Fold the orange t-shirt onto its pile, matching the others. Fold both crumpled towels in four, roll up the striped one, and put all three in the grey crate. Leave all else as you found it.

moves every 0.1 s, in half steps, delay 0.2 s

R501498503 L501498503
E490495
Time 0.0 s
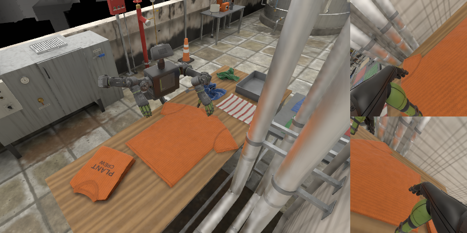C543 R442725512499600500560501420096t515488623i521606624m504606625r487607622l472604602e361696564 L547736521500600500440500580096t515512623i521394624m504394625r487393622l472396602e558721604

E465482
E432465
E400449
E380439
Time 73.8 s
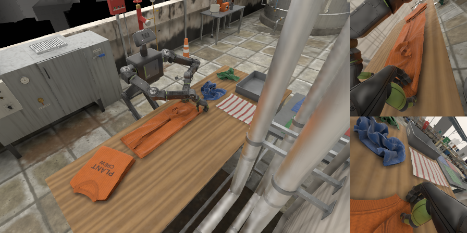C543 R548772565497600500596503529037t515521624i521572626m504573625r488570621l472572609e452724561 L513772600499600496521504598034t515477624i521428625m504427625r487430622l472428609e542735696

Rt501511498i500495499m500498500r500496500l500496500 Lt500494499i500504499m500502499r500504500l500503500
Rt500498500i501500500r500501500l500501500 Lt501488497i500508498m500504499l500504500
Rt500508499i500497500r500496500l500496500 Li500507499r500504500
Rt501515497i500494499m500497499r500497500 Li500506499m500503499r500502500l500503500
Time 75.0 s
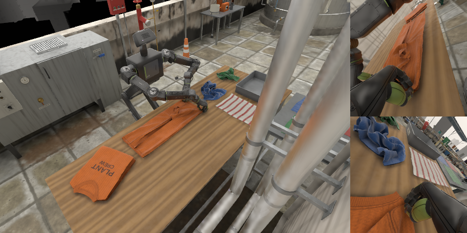C543 R548772565498600500596502529001t516544620i521558624m504561624r488560622l472562609e452724560 L513773600499600496521504598006t516459621i521439624m504437624r487439622l472437609e542735696

Rt499490503i500503501m500501501r500503500l501503500 Lt500503501m500498501r500501500l500501500
Rt499490503i500504501r500503500l501504500 Lt500497500i500501500m500500501
Rt499496503i500499501m500497501r500494500l500495500 Lt501488496i500505498m500503499
R496502499t499498502m500496500r500494500l500495500 Lt502480492i500510497m500506498
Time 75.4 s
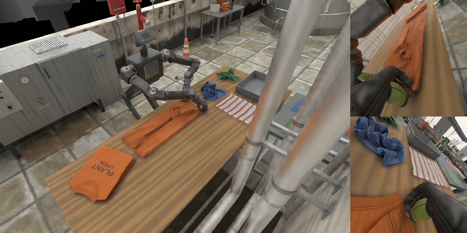C543 R548772565498600500596502529007t516539622i521559624m504562625r488561622l473563609e452724560 L513773600499600496521504598012t515465623i521439625m504436625r487440622l472438609e542735696

Rt499499501i500496500m500495500r500494500l500495500 Lr500501500l500501500
Rt499501501i500495500m500495500r500494500l500495500 Lt501491496i500507498
Rm500495500r500494500l500495500 Lt501495498i499506498l500501500
Rt499501501i500495500m500495500r500494499l500495500 Lt501498500i499505499m500499501r500501500l500501500
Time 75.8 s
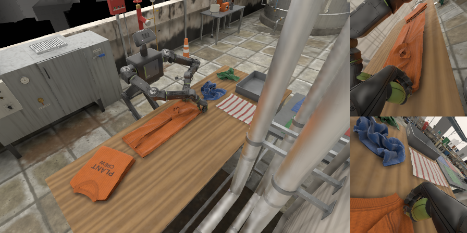C543 R548772565498600500596502529003t516539623i521557625m504557625r487554622l472557609e452724561 L513773600499600496521504598000t515452619i521441624m504442623r487442622l473440609e542735696

Rt499503501i500494500m500495500r500495499l500494500 Lt501500501i500504499l500501500
Rt499504500i500493499m500495500 Lt501502501i500503499r500501500l500501500
Rt499506500i500492498m500494500 Lt501504502i500502500m500499501r500502500l500501500
Rt499507499 Lt501505502i500501500l500501500
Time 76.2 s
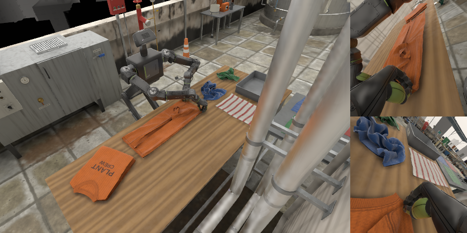C543 R548772566498600500596502529000t516540625i521553626m504551626r487547621l472550609e452724561 L513773600499600496521504598000t515453620i521442624m504441624r487443622l472441609e542735696

Rt500513495i499492497m501496498 Lt500506503i500499501m500499501
Rt502525489i498485494m501493496 Ll500501500
Rt504533483i497481491m501491494 Lt500504501
Ri495483492 Lr500501500l500502500
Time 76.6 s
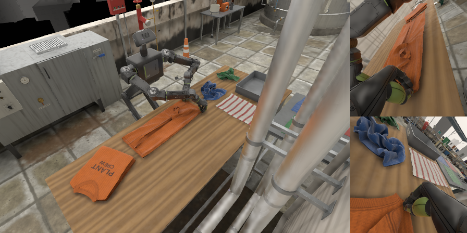C543 R548772565498600500596502529000t514544624i524549625m504547625r487547621l472549609e452724561 L513772600499600496521504598003t515460623i521442625m504441625r487444622l472442609e542735696

Rt504526486 Lt501494498i500503499m500502500
Rt505522488 Lt502483494i500508497m500504498
Ri497485492m502493496 Lt503475488i499513495m500507497
Lt503479489i499512495
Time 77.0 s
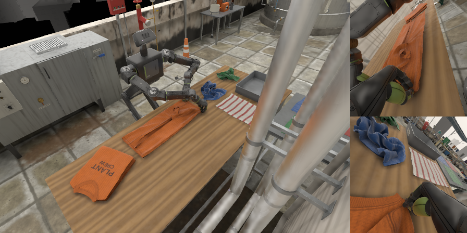C543 R548772565498600500596502529000t513553621i522546624m503546624r487547621l472549609e452724561 L513773600499600496521504598000t515455622i521444624m504443624r487445622l472444609e542735696

Lt504483491i499512495
Ri497485493 Lr500501500
Li500513495m501504499
Lt501508505i501501501m500501502r500505500l500505500
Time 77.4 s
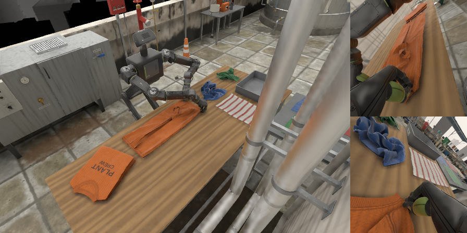C543 R548772565498600500596502529000t513554621i522546624m503546624r487546621l472549609e452724561 L513773600499600496521504598000t514449619i520444624m504445623r487446622l472444609e542735696

Lr500505500
Lt501505504i500502501m500503501r500505500l500506500
Lt501499501i500504500m500505500r500504500
Lt501497500i500504500m500505500
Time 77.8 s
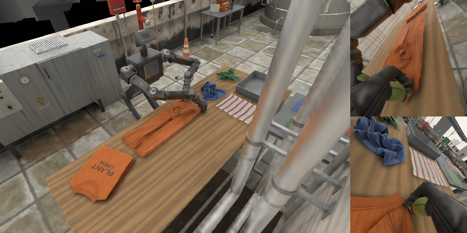C543 R548772565498600500596502529000t513554621i522546624m503546624r487546621l472549609e452724560 L513772600499600496521504598000t514456624i521445625m504446625r487450622l472448609e542735696

Lt501496500i500505500m500506500
Li500506499
Lt501495499m501503499
Lt502482494i498511496m501507497
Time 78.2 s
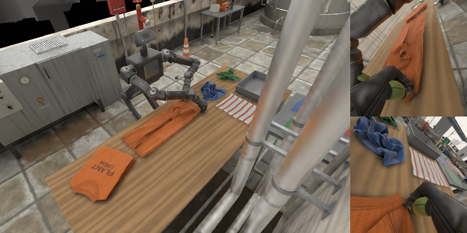C543 R548772565498600500596502529000t513554621i522546624m503546624r487546621l472549609e452724560 L513772600499600496521504598000t514457626i522448626m503450627r487453622l472451609e542735696

R496498499 L496500501t504470487i497517493m501510495
R496492499 L496492501t505466483i497520491m501511494
R497480497 L497482500
R496470499 L496470499i494516493
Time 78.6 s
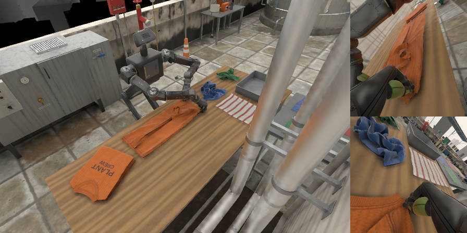C543 R548772565498600500596502529000t513555621i522547624m503546624r487546621l472549609e452724560 L513772600499600496521504598000t515450624i525452625m504453626r487453622l472451609e542735696

R493464499 L494464497
R492466497 L493466496
R492466494 L492466494i496517492
R492466494 L492468494
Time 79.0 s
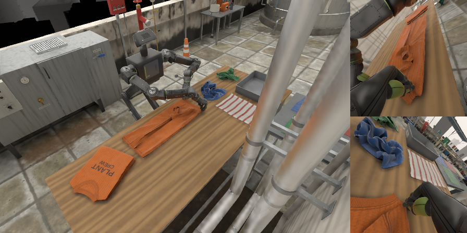C543 R547765565498600500596502529000t513555621i522547624m503545624r487546621l472549609e451722559 L512766599499600496521504598000t515450624i523451625m506452626r487453622l472451609e543732694

R492470494t502489504i499504501m501505501r500504500l500504500 L490470493t500507501i498499500m498497500r500496500l501496500
R493478496 L492478494i500498500
R494486497 L496486496t500507500m498497500l500497500
Rt502499500i499496499m501500500 Lt500504500i500501500m499498501
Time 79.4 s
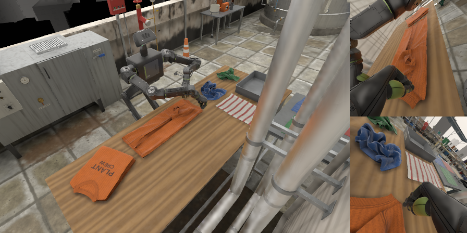C543 R546760563498600500596502529000t513554621i522549625m503548624r487549621l472552609e450719557 L511760598499600496521504598000t514451623i522449626m504451625r487451622l473448609e544731691

Rt501496500i500497499m500501500 L497498500t500504500i500501500m499498501
Rt500491501i501500500m500502501
Ri501501501 Lt499506500i501499500
Rt499493502 Lt499504501m499497502
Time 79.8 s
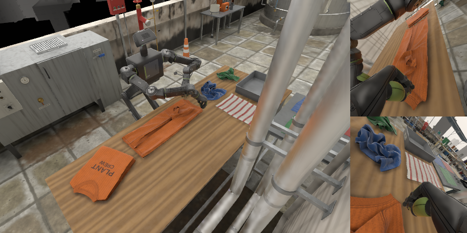C543 R546759563498600500596502529000t514554620i522548625m504547624r487550621l472553609e450719557 L511759598499600496521504598000t513452622i522451625m503452625r487450622l472447609e544730691

Rt498493502i501502501m499503502 Lt499503500i501498501
Rt498493501i502503501 Li502496501m498496502
R494498500499504499500t497492501i502505501m499504502r500501500 L497498500500496500500t499504500i501496501m499495502r500499500l500499500
R493498501500510497500t497489502i502509503m499506503r500502500l500502500 L496498499500490500500t499507501i501494502m499494502r500498500l500498500
